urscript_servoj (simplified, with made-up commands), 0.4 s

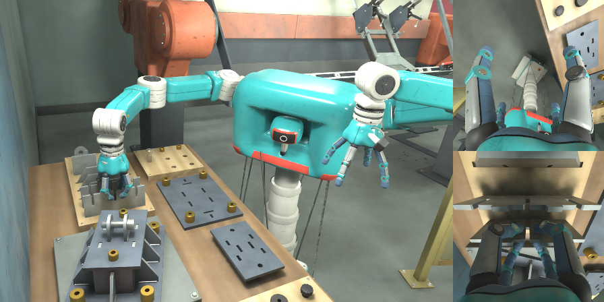R joints 86 44 -74 53 -87 89 103, 613 -294 62, 0 0 -100, -22 98 0, 27, tips 0 -20 122, 20 0 123, 0 20 122, -20 0 123. L joints 110 76 -80 105 -63 98 40, 419 287 242, 0 0 -100, 98 -22 0, 126, tips 0 73 123, 73 0 123, 0 -73 123, -73 0 123. Torso joints 401. Base. Camera 1209 378 616, -79 -43 -43, -51 86 7
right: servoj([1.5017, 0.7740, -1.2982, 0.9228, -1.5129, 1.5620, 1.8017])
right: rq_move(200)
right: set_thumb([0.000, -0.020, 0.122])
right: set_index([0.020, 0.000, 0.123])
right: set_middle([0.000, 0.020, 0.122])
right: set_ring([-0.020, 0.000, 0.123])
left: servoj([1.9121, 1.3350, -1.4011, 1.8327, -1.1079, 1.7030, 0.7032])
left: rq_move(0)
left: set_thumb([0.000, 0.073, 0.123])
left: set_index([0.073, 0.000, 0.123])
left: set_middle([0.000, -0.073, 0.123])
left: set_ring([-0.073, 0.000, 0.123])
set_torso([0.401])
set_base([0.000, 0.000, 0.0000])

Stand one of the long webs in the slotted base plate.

right: servoj([1.4943, 0.7735, -1.2997, 0.9284, -1.5154, 1.5534, 1.8052])
right: rq_move(223)
right: set_thumb([0.000, -0.018, 0.122])
right: set_index([0.016, 0.000, 0.122])
right: set_middle([0.000, 0.017, 0.122])
right: set_ring([-0.017, 0.000, 0.122])
